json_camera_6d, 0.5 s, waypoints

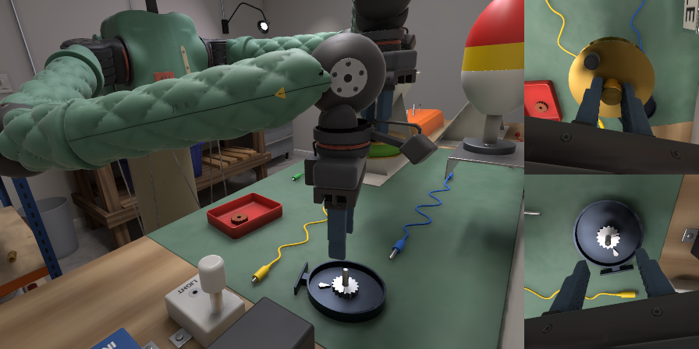R 109 84 402, 8 93 34, -40 35 -85, 55. L 199 -85 519, 8 93 35, 41 29 -87, 23. Base. Camera 1174, -8 -94 -34
{"right": {"position": [0.109, 0.084, 0.402], "rotation": [0.912, 0.068, -0.405, -0.403, 0.348, -0.847], "gripper": 0.055}, "left": {"position": [0.199, -0.085, 0.519], "rotation": [0.910, -0.209, 0.359, 0.408, 0.289, -0.866], "gripper": 0.023}, "base": [0.000, 0.000, 0.000]}

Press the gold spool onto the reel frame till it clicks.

{"right": {"position": [0.003, 0.043, 0.358], "rotation": [0.912, 0.071, -0.404, -0.402, 0.351, -0.846], "gripper": 0.055}, "left": {"position": [0.170, -0.049, 0.477], "rotation": [0.910, -0.209, 0.359, 0.408, 0.289, -0.866], "gripper": 0.000}, "base": [0.000, 0.000, 0.000]}
